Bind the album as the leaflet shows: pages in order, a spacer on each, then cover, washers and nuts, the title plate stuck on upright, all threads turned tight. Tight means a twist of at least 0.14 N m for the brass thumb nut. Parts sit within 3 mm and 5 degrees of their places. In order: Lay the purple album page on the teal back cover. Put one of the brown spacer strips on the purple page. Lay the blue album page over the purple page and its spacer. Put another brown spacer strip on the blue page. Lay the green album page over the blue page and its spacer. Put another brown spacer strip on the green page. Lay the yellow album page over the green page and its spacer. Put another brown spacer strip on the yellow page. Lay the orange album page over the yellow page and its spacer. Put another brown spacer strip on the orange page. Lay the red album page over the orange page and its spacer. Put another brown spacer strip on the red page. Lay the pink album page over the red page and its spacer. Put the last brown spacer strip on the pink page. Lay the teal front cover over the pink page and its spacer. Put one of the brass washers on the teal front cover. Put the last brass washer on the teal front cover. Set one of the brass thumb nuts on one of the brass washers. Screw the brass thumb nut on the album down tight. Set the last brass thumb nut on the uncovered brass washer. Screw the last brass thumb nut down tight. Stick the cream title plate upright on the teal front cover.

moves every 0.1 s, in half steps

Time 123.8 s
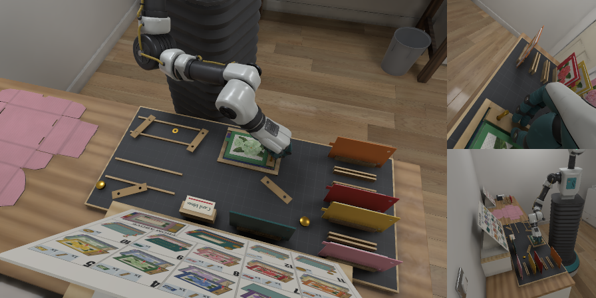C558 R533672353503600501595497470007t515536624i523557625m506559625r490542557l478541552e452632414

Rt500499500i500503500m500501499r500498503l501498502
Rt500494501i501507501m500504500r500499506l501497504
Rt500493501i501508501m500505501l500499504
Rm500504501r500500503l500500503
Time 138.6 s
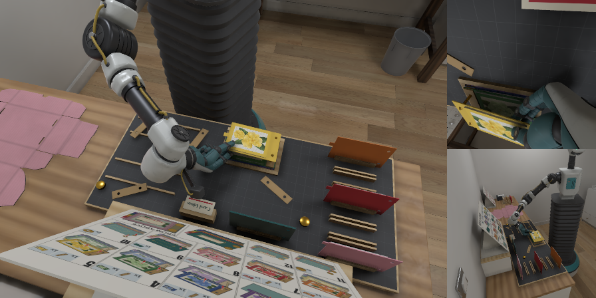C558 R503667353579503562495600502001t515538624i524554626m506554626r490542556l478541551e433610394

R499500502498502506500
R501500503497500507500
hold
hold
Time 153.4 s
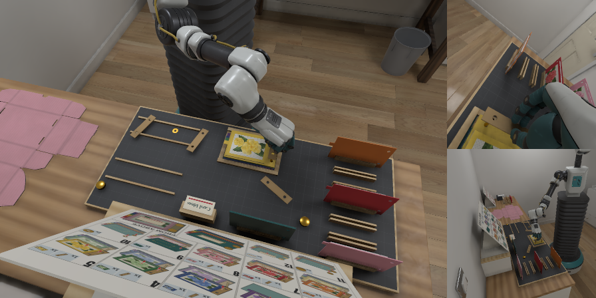C558 R533662352504600498594495466007t515534624i524555625m506558625r490542557l479541552e467622427

R500506504
R500504504
R499504504
R499502502
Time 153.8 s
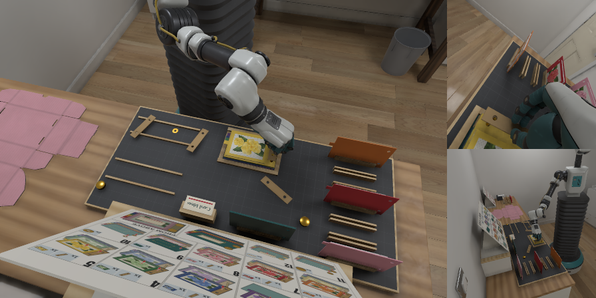C558 R533664352504600498594496466007t515534624i524555625m506558625r490542557l479541552e468623427

R499500502
hold
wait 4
R497496501
hold
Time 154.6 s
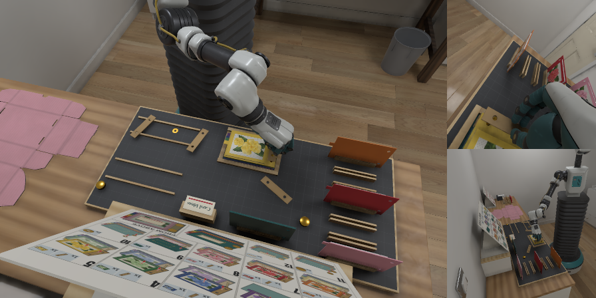C558 R533665352504600498594495466007t515534624i524555625m506558625r490542557l479541552e468623427

hold
R500496504
hold
hold
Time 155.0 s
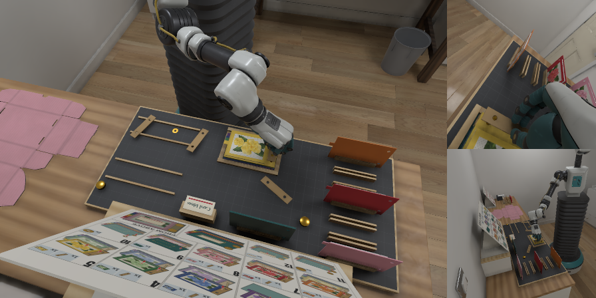C558 R533665352504600498594496466007t515534624i524555625m506558625r490542557l479541552e467623427

R499496502500498500500
R499498502
R499502502
R500506504499500502500
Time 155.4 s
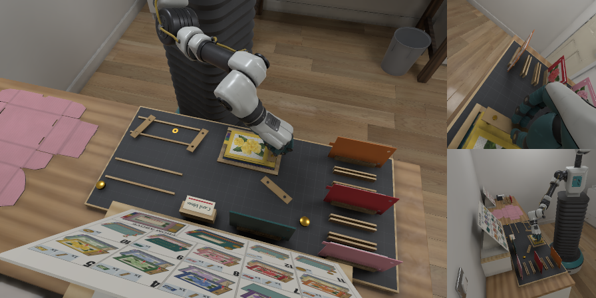C558 R533666351504600498594496467007t515534624i524555625m506558625r490542557l479541552e468622427

R500508504
R500506504
hold
hold
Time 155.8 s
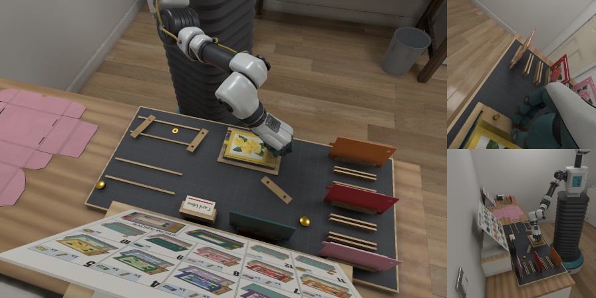C558 R533667352503600498594496467007t515534624i524555625m506558625r490542557l479541552e468623427

hold
R501498503
hold
R499504502
R499508502
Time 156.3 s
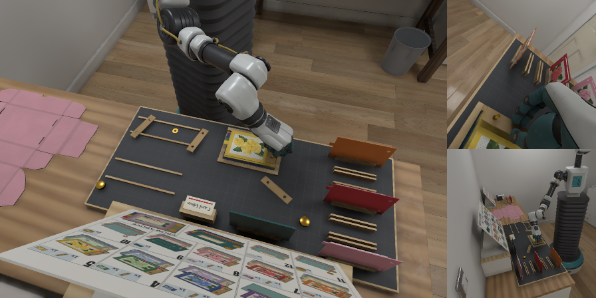C558 R533668352503600498594496467007t515534624i524555625m506558625r490542557l479541552e469623427

R499514502
R501512503
R500508504
hold
